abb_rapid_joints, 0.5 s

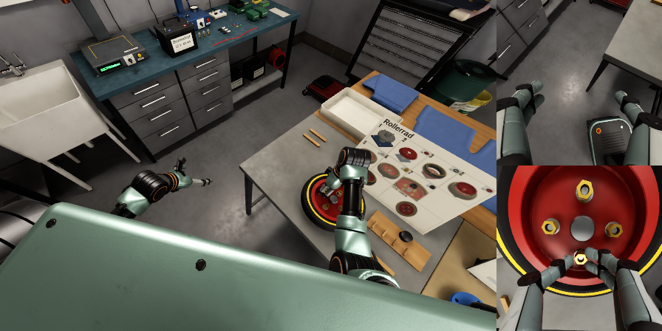R joints 13 -1 88 -1 -101 -149, 489 -229 92, 0 0 -100, -85 52 0, 16, tips 0 -17 146, 12 16 147, -12 16 147. L joints -32 35 127 21 -53 103, 402 300 151, 60 -11 -79, -18 -98 0, 107, tips 0 63 145, 12 -61 147, -12 -62 147. Torso joints 931. Base. Camera 118 17 797, 50 12 -86, 23 -97 0
T_ROB_R: MoveAbsJ [13.1,-1.4,88.1,-1.5,-101.2,-148.7], vmax, fine, tool0;
T_ROB_R: g_MoveTo 16.4;
T_ROB_R: Set_thumb [0.0,-17.2,145.6];
T_ROB_R: Set_index [11.5,16.1,146.7];
T_ROB_R: Set_middle [-11.5,16.4,147.0];
T_ROB_L: MoveAbsJ [-31.5,34.8,127.2,21.5,-53.0,102.6], vmax, fine, tool0;
T_ROB_L: g_MoveTo 107.1;
T_ROB_L: Set_thumb [0.0,62.8,145.5];
T_ROB_L: Set_index [11.5,-61.3,146.9];
T_ROB_L: Set_middle [-11.5,-61.6,146.7];
Set_torso [931.0];
Set_base [0.0,0.0,0.0];

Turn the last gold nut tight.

T_ROB_R: MoveAbsJ [13.2,-1.6,86.8,-1.8,-100.1,-171.1], vmax, fine, tool0;
T_ROB_R: g_MoveTo 14.6;
T_ROB_R: Set_thumb [0.0,-14.8,145.6];
T_ROB_R: Set_index [11.5,13.6,146.7];
T_ROB_R: Set_middle [-11.5,13.9,147.0];
T_ROB_L: g_MoveTo 106.9;
T_ROB_L: Set_thumb [0.0,62.9,145.4];
T_ROB_L: Set_index [11.5,-61.3,146.7];
T_ROB_L: Set_middle [-11.5,-61.5,146.2];
